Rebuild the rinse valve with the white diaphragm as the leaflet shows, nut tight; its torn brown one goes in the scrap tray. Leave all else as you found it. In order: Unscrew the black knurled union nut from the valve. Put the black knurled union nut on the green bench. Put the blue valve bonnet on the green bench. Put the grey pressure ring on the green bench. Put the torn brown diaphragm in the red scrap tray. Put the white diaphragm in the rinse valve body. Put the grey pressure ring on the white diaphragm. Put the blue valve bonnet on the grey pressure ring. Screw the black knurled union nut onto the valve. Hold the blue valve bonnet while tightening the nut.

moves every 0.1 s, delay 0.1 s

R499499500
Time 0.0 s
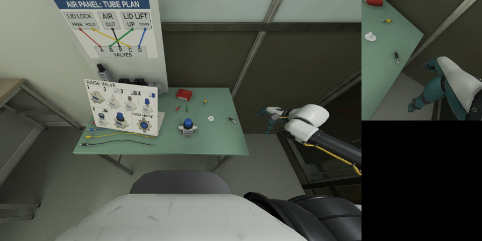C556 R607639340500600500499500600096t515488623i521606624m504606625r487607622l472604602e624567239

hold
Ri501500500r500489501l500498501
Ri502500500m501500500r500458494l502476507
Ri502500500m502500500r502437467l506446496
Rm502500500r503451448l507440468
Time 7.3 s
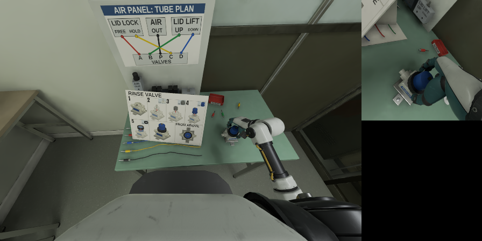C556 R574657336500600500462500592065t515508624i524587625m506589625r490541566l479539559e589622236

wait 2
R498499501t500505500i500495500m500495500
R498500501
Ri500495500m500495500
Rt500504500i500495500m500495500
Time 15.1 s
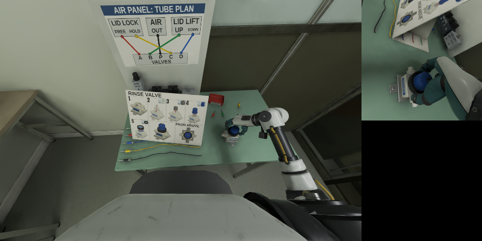C556 R574656336500600500414500551057t515510625i524582626m506582626r490540566l479539559e596616248

Rt500501500i500498500m500498500
Rt500509499i499494499m500494498r500500498l500500499
Rt501519498i499491499m500491498r500500497l500500497
R499499499500494500500t501521497i499490499m500490498l501500497
R499498499500483500500t501523496i499488498m500488497r500500497
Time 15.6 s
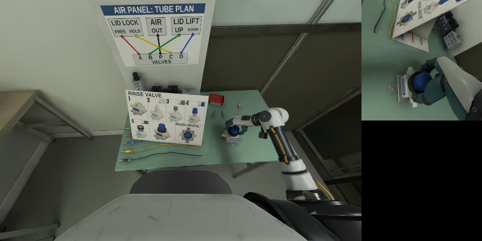C556 R574656336500600500414500550052t515512625i524579625m506579625r490540564l479539558e596616248

R499498500500475500500i499487498m500487497r500500497l501501498
R499498500500474500500t502521496l500500498
R499497500500479500500r500500497l500500498
R499494500l500500498
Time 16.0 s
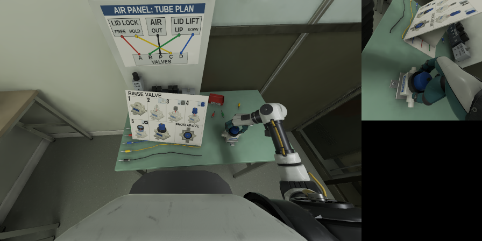C556 R574656336500600500403500524051t515513624i524579625m506579625r490540561l479540555e592617255

hold
R499496499r500501498l500501498
hold
hold
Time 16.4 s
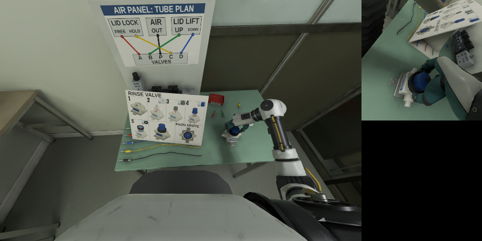C556 R574655336500600500401500515051t515512624i524579625m506578625r490540558l479540553e591617258

Rr500501499l500501499
R499497500
R499490499500504500500
R499482499500508500500r499501499
R499475499500511500500
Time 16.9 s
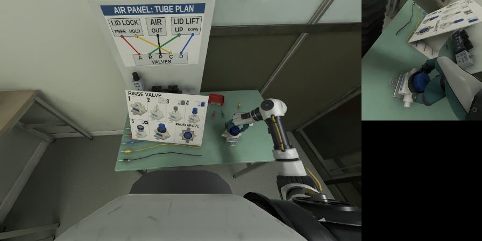C556 R574653336500600500401500517051t515512624i524579625m506578625r490542557l478542551e592616257

R499471500500513500500
R499468500500511500500
R501468503500508500500
R508476517500504500500
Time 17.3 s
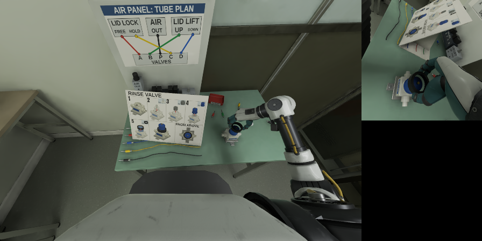C556 R574643336500600500405500532051t515512624i524579625m506578625r489542556l478542551e600611254

R518488532
R524498543
R525504545500500500500
R522513541
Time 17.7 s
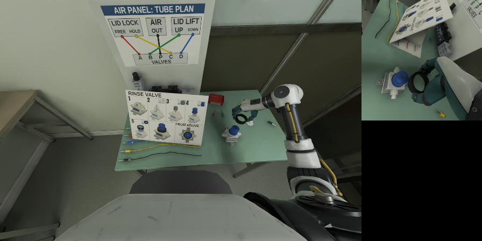C556 R581637348500600500407500536051t515512624i524579625m506578625r489542556l478542551e596609266

R519523534
R512533521
R506539511
R502543503
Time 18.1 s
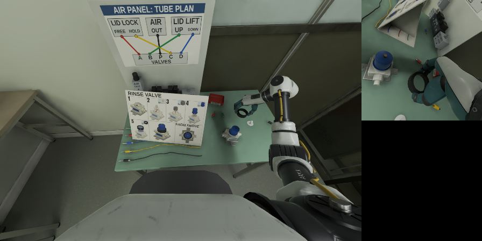C556 R588646361499600499407499536051t515512624i524579625m506578625r489542556l478542551e587607282

R501542500
R499537498
R499529498
R499520499
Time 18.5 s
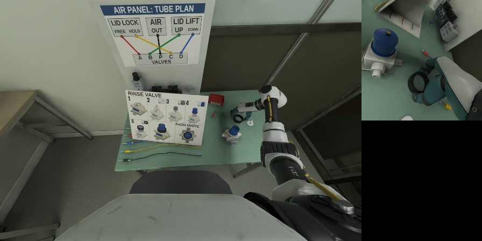C556 R589663362500600500407500536051t515512624i524579625m506578625r489542556l478542551e582609285

R499513499
R499505499
hold
Rt503523496i498488498r500501499
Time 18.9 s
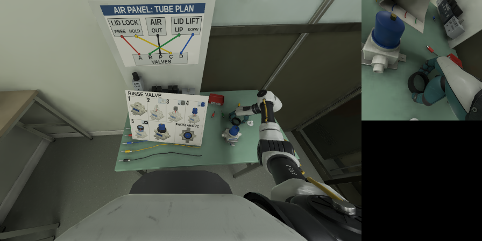C556 R589670362500600500407500536051t515512624i524579625m506578625r489542556l478542551e580608286

hold
hold
hold
Rt501522497
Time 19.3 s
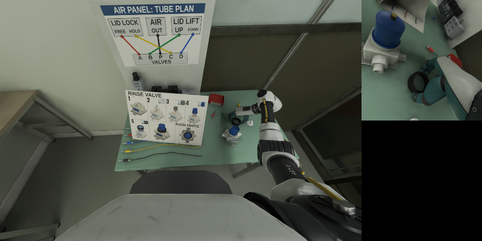C556 R589670362500600500407500536051t517512624i524579625m506578625r490543556l478542551e580609286

R499497498
hold
hold
Rt500523496m500489497
hold
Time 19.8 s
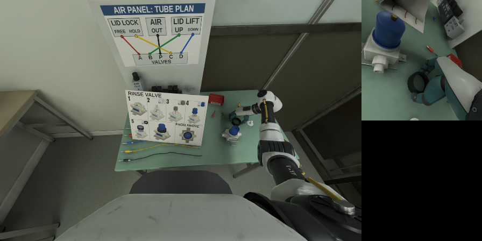C556 R589670362500600500407500536051t517512624i524578625m506578625r490543556l478542551e580609286

hold
Rt500512499i499494500m500494499
R499497499t501500500i500500501m500499500
Rt501498500i500502500m500502500
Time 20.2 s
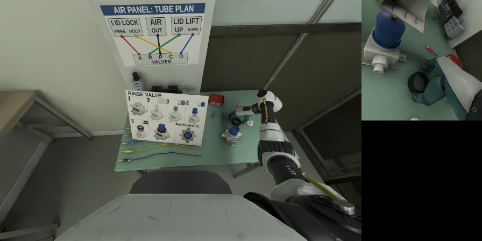C556 R589670362500600500407500536051t516512624i524579625m506578625r490543556l478542551e580609286

Rt501496500i500504500m500504500
Rt500491500i500511500m500512500r500499502l500499501
R499496498t499491500i500511500m500512500r501497503l501497503
R499489498t499495500i500507500m500507500r500499505l500499504
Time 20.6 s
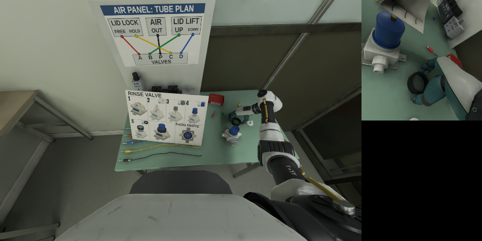C556 R589670362500600500407500536063t517507624i524584626m506584626r490543556l478541551e580609286

R499479498t499500500r500499503l501499503
R499467499r500500506l500501504
R499458499t499501500i500499500r500499505l501499504
R499453499r500500504l501499504
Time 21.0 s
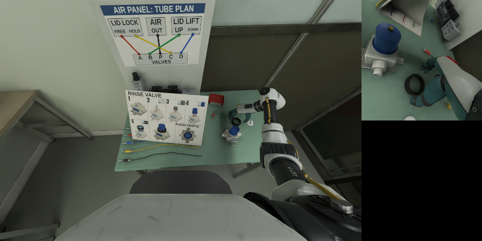C556 R589662362500600500407500536074t516502624i524592626m506591626r490541562l478540556e582609284

R498452498r500500502
R494456490l500500501
R488462480
R480478466
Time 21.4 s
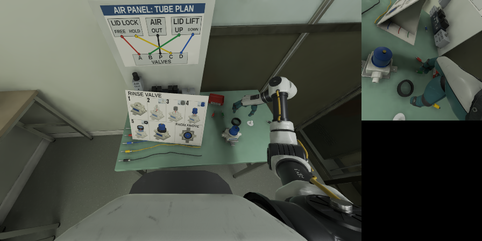C556 R589644361501600501407500536073t515502624i524591626m506591626r490540566l479539559e587607281

R474491457
R471498453
R472500456
R479504468
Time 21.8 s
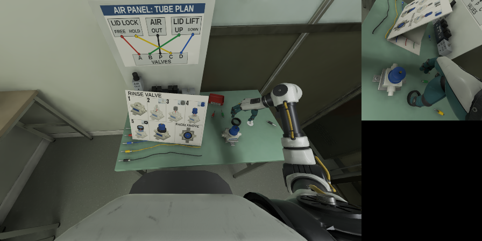C556 R580638346501600501407501536073t515502624i524591626m506591626r490540566l479539560e597610263

R486507480
R493506491
R497502497
hold
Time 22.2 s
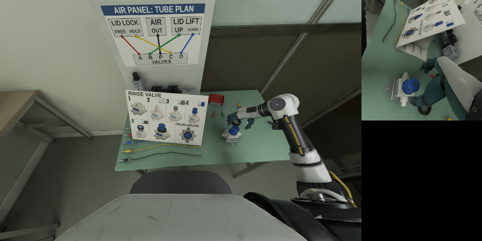C556 R574641336500600500407500536073t515502624i524591626m506591626r490540566l479539560e602609253

hold
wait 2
R499500500
hold
hold
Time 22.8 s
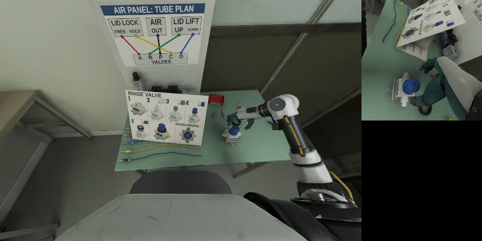C556 R574641336500600500407500536073t515502624i524591626m506591626r490540566l479539560e602609253

hold
R499505500t500512500i500490500m500488500
R499513500
R499519500t500511500i500490500m500488500
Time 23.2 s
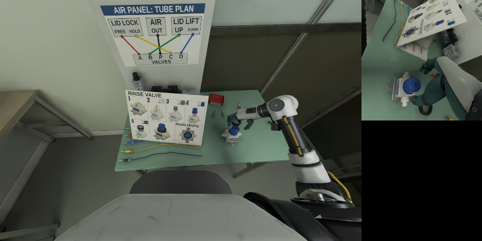C556 R574643336500600500407500536061t515508625i524585626m506584626r490540566l479539560e601610253

R499521500t500510500i500489500m500487500
R499516500t500509500i500488500m500493500
R499510500t500509500i500493500m500494500
Rt500499499i500498499m500498499
